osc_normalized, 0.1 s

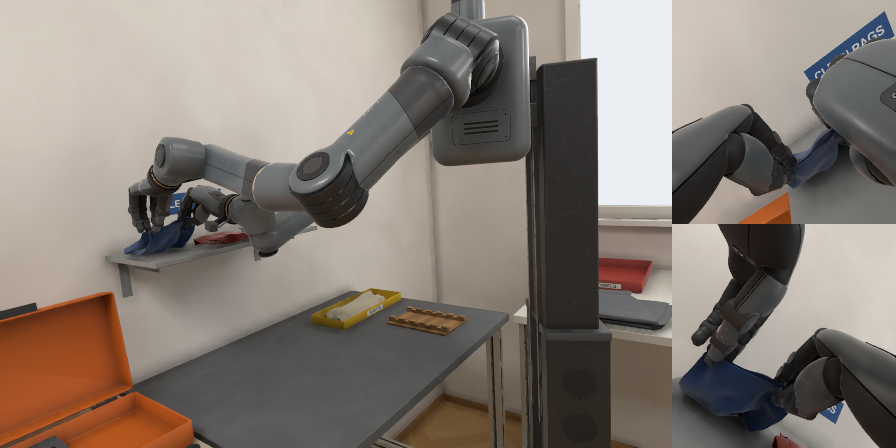R 696 30 402, 77 -34 -53, 48 -23 85, 0, tips 17 38 123, 24 55 126, 6 54 125, -13 48 121. L 728 107 402, 33 -23 -91, -82 41 -40, 0, tips 15 -37 124, 24 -51 125, 6 -52 125, -13 -48 121. Base. Camera 115 978 502, 23 -96 -13, -97 -22 -8

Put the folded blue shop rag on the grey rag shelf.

[-0.005, 0.001, -0.011, 0.000, 0.000, 0.000, 1.00, 0.000, 0.000, 0.000, 0.000, 0.000, 0.000, 0.000, 0.000, 0.000, 0.000, 0.000, 0.000, -0.008, 0.012, -0.008, 0.000, 0.000, 0.000, 1.00, 0.000, 0.000, 0.000, 0.000, 0.000, 0.000, 0.000, 0.000, 0.000, 0.000, 0.000, 0.000, 0.000, 0.000, 0.000]
